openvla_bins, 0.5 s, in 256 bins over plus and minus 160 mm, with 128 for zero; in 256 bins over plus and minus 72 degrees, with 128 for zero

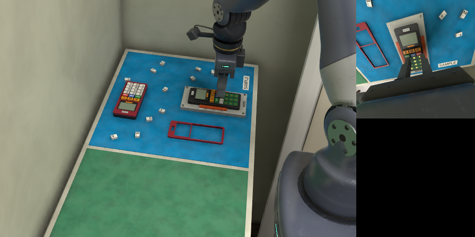R 108 -77 1188, -4 74 67, 9 -66 74, 27. Base. Camera 772, 5 -75 -66

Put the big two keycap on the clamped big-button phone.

97 76 193 132 73 79 62 128 128 128
